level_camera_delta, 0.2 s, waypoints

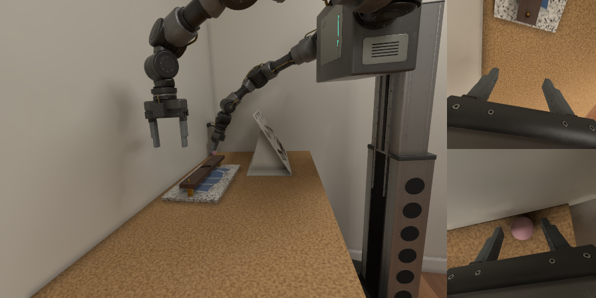R -89 303 1385, -39 92 10, 27 1 96, 66. L -161 111 645, -1 100 -1, 96 1 -26, 78. Base. Camera 339, -2 21 98, 100 8 0

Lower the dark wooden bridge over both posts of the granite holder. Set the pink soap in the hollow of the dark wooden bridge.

R498511500500500500500 L500500500500500500500 B500500500
